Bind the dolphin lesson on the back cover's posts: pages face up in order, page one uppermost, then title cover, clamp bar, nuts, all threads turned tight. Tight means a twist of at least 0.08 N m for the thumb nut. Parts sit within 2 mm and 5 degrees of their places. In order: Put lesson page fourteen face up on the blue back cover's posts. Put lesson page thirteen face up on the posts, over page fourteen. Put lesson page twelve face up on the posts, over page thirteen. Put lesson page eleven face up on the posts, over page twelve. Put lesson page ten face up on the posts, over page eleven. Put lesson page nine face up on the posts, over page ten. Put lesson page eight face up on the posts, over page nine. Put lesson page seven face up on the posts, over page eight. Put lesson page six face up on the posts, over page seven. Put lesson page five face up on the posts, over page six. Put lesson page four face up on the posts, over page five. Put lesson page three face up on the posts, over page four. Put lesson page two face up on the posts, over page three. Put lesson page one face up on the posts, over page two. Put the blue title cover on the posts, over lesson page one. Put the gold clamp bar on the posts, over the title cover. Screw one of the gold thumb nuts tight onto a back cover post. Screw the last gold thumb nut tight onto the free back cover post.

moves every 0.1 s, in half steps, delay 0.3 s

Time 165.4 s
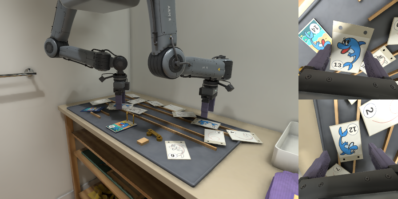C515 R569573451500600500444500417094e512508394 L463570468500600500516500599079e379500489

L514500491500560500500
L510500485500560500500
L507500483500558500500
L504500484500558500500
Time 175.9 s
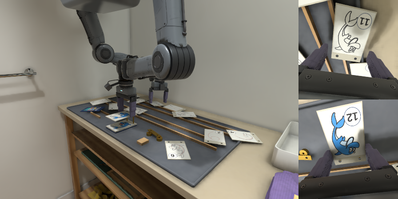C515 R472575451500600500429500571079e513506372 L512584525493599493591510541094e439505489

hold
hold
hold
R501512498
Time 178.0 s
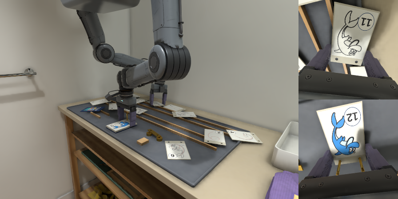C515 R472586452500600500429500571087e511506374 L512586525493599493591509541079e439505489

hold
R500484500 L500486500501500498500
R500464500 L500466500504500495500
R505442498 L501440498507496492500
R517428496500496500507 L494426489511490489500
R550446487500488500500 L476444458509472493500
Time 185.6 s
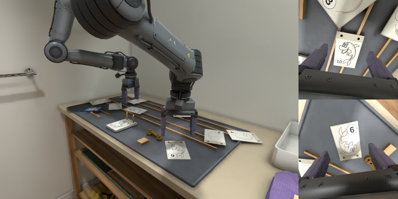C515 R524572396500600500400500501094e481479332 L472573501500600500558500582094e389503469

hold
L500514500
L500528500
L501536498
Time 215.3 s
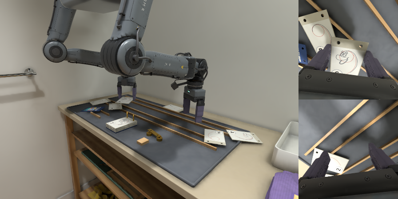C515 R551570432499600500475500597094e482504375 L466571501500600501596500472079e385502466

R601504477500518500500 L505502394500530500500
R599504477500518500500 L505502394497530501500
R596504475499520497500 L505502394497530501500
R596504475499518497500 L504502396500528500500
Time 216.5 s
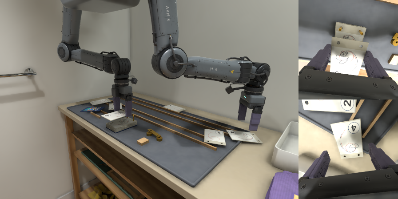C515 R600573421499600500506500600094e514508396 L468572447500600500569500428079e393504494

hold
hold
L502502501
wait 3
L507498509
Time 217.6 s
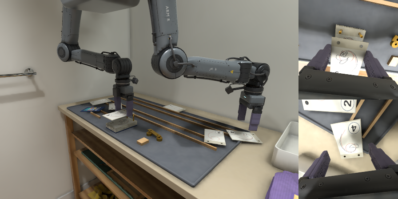C515 R600573421500600500506500600094e514508396 L470572450500600500569500427079e393504493

L505508504
L502510501
L499514502
L499518502
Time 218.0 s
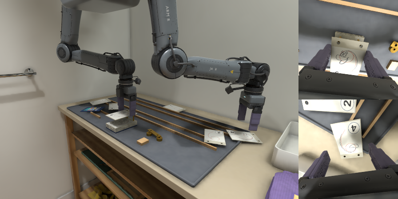C515 R600573421500600500506500600094e514508396 L472574451500600500569500427079e393505492

L500520500e497500501
L500520500e495500496
Le498500499
R502498501
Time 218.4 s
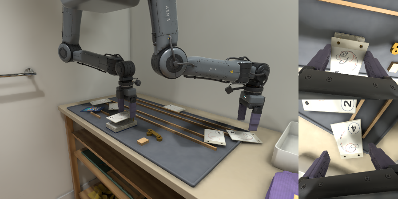C515 R600573421499600500506500600094e514508396 L472577452500600501569501427080e394505493

hold
hold
hold
hold
L498498499
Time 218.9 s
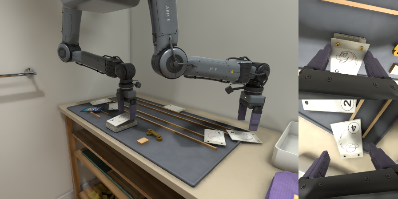C515 R600572421500600500506500600094e514508396 L472578452500600500569500427079e394505493

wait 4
L502500501
L502504501
L500510500
hold
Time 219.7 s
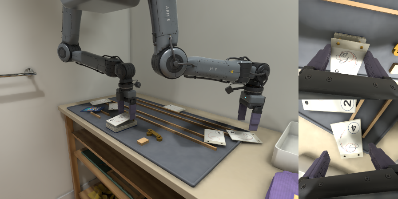C515 R600573421500600500506500600094e514508396 L472578452500600500569500427079e394505493

hold
hold
L500512500
L500520500
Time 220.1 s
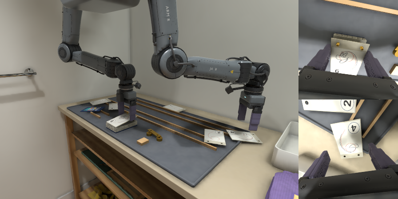C515 R600573421500600500506500600094e514508396 L472579452500600500569500427079e394505493

L500516500
L500510500500500500510
L500506500503500499508
L500504500503500499500
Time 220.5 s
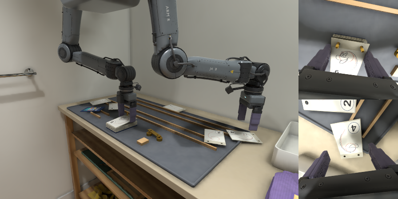C515 R600572421500600500506500600094e514508396 L472582452500600499569500427079e394505492

hold
hold
hold
hold
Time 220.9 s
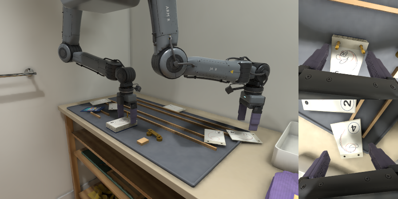C515 R600573421500600500506500600094e514508396 L472582451500600500569500427087e395505492

hold
hold
L500490500
L500478500
L500462500
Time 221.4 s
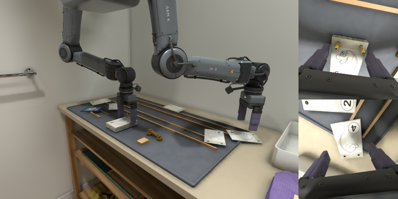C515 R600573421500600500506500600094e514508396 L472582452500600500569500427087e395505493

L500450500
L498466499
Le505502493
hold
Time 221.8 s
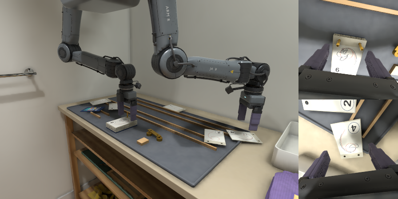C515 R600573421500600500506500600094e514508396 L472576452500600500569500427087e392504492

Le513504494
hold
Le516506491
Le521506491
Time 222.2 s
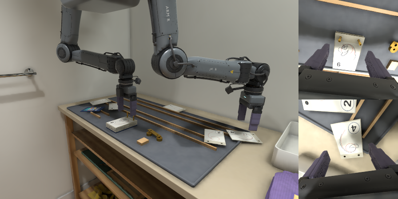C515 R600572421500600500506500600094e514508396 L472573452500600500569500427087e394505491

Le520506493
Le520504493
L494496509499492502507
L487486523500476500500
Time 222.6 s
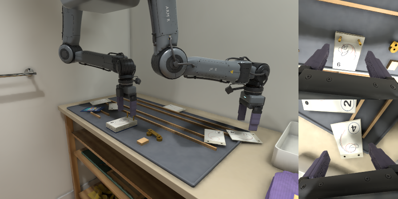C515 R600572421500600500506500600094e514508396 L472573452500600500569500427087e398506490

L475484531500466500500
L475490537500464500500
L477496538500464500500
L477498536500464500500
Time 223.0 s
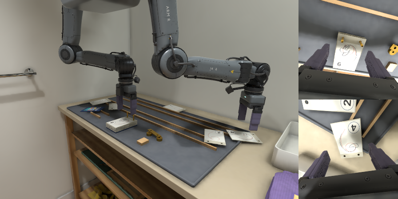C515 R600573421499600500506500600094e514508396 L469571456500600500579500439094e393505488

L475500537500462500500
L477500538500462500500
L477500538500464500500
L477500536500464500500
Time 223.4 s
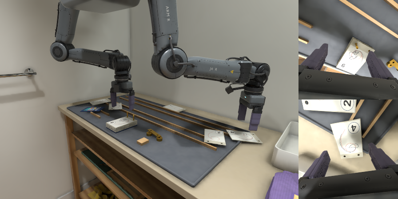C515 R600572421499600500506500600094e514508396 L464570463500600500592500460094e384502489

L477500538500464500500
L477500538500462500500
L475500537502462501500
L475500535502464501500
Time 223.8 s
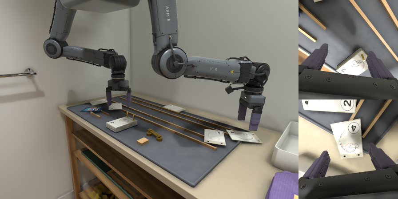C515 R600573421499600500506500600094e514508396 L458570473500600499600500492094e376498489

L477500536500464500500
L477500538500464500500e479488470
L477500538500464500500e482490469
L477500538500464500500e484488464
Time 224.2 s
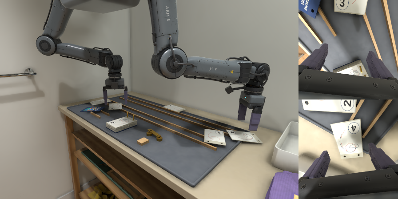C515 R600573421499600500506500600094e514508396 L453570480500600500598500517094e369494485

L475500535500462500500
L477500536500462500500
L478498539500464500500
L477500536502464501500
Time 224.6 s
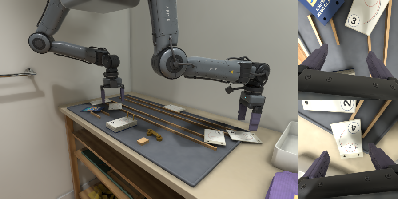C515 R600572421499600500506500600094e514508396 L448570488500600499589500545094e365492477

L475500535502464501500
L476500540500464500500
L477502538500462500500
L477502536500462500500
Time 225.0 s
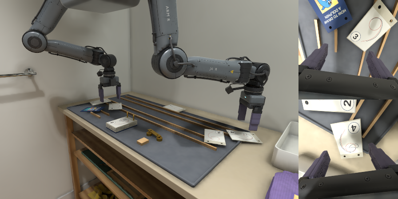C515 R600572420500600500506500600094e514508396 L442570496500600500573500568094e366491465

L476502540501464503500
L477502538501464503500
L477502538500464500500
L477502538500462500500
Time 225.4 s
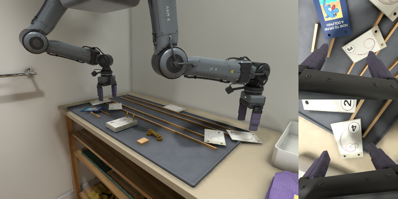C515 R600573421500600500506500600094e514508396 L436571506500600500547500588094e375493453

L477502538500462500500
L477502538502464501500
L477504538502464501500
L474502539500464500500
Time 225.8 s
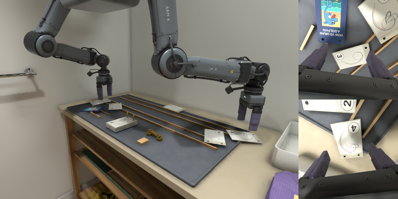C515 R600573420500600500506500600094e514508396 L431571513500600500523500597094e390497445

L477502536500464500500e555520513
L478502534499462502500e535520526
L472502538499462502500e531518531
L477502538500464500500e532516534
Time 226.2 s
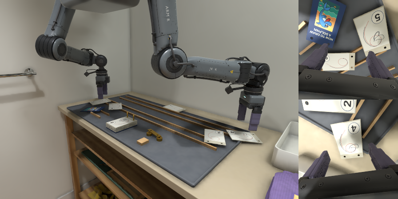C515 R600573421500600500506500600094e514508396 L426572521501600500495500600094e401500446

L479500537500464500500e530516533
L477500536500464500500e531514531
L479500531499470502500e525510525
L486500520499480502500e518508515
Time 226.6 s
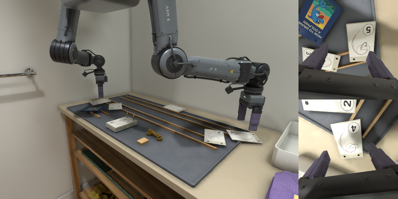C515 R600573421500600500506500600094e514508396 L420572530501600500466500594094e409504453

L493500512500490500500
L496500505500496500500
hold
hold
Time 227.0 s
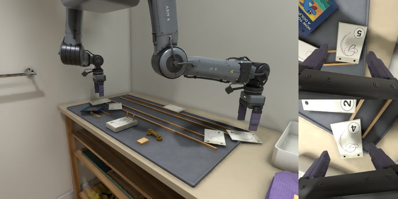C515 R600573421500600500506500600094e514508396 L417572535500600500448500586094e414506457

hold
L509506506503500499500
L515516510503500497500
L517522511504500495500
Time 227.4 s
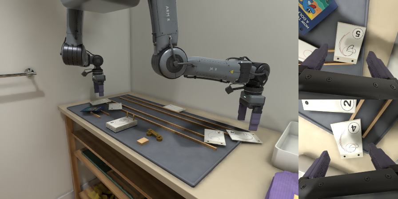C515 R600573421500600500506500600094e514508396 L416572536500600500447500585094e414506457

L525526514505500493500
L525530514504500495500
L519530512504500495500
L512526507
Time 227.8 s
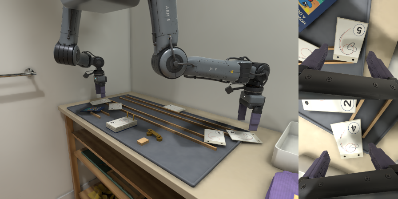C515 R600573421499600500506500600094e514508396 L421577538503600503447499585094e401505459

L507524503503500499500
L504520501
L499514502
hold
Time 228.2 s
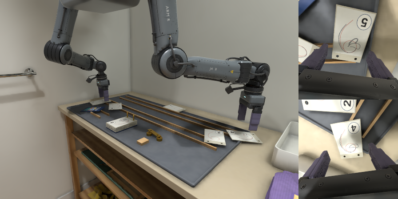C515 R600573421499600500506500600094e514508396 L423583540505600504447499585094e393503461

hold
L500500500500500500477
hold
hold
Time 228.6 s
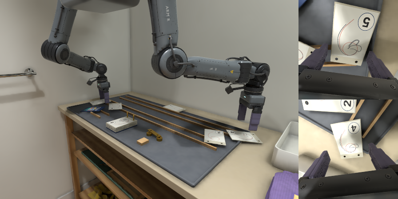C515 R600573421500600500506500600094e514508396 L424585540505600505447499585094e391503462

hold
hold
hold
hold
hold
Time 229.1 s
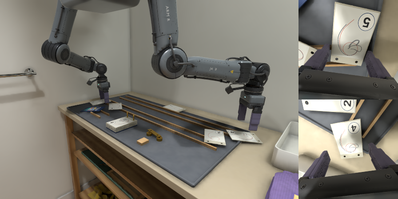C515 R600573421500600500506500600094e514508396 L424585540505600505447499585079e391503462

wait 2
L500486500
L503468497499500502500
L516450487496498505500
L534440473493498506500
L554454455493496506500
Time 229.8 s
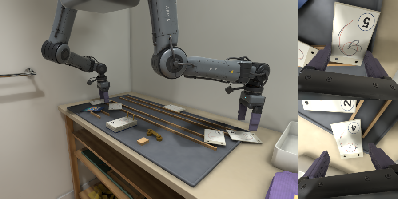C515 R600573421500600500506500600094e514508396 L424583540505600505447498585079e394503461

L567474438493494506500
L566490429497494503500
L565498427500494500500
L558500422500494500500
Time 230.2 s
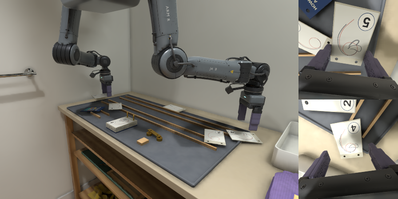C515 R600572421500600500506500600094e514508396 L433572533501600501445500583079e406504453

L556500417498494499500
L552502411499494497500
L546502409499494497500
L536502407498494499500
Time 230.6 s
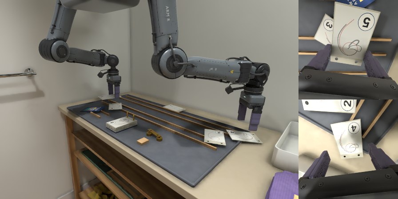C515 R600573421499600500506500600094e514508396 L447571516499600501441499581079e388500454

L535500406498494499500
L530500402501494498500
L525502403501494498500
L518502404498496499500
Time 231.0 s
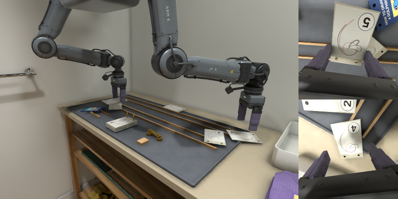C515 R600573421499600500506500600094e514508396 L456571495499600500437500578079e375497468

L518502400498496499500
L511502399498496499500
L507500404498496499500
L506500403498494499500
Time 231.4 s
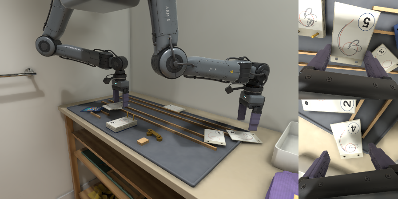C515 R600573421500600500506500600094e514508395 L462571473500600500434500575079e376498489

L503502409500496500500
L502500430500498500500
L499500454
L497500480
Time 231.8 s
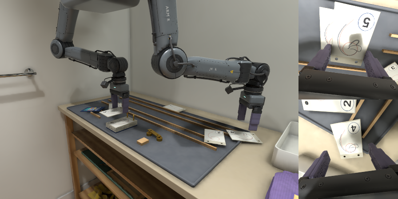C515 R600573421500600500506500600094e514508395 L463572452500600500431500572079e389502499

hold
hold
R508510501502502501500 L518500515
R515520500505502504500 L533500530
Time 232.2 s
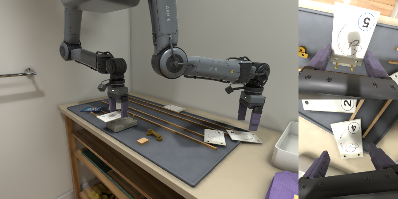C515 R600573421500600500506500600094e514508396 L463572443500600500430500572079e393503499

R524524499508500507500 L540502535
R526528499510500508500 L533506532
R524532499510500508500 L520508521500500500500
R519536501508500507500 L508508507
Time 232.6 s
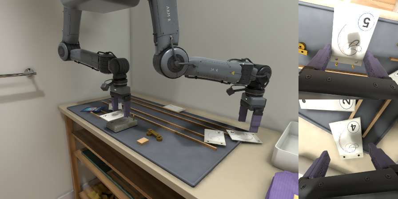C515 R602575421497600503507497600094e518507399 L468572448500600500431500572079e392504494

R511534500 L502510501
R504530501 L500512500
R499522502500500500500 L497518501
R499514502 L500520500
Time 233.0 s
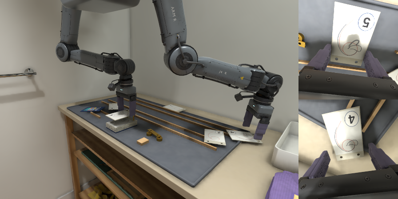C515 R607583421491599509508491599094e526505403 L472574451500600500431500572079e392504492

hold
R500502500 L500502500
hold
hold
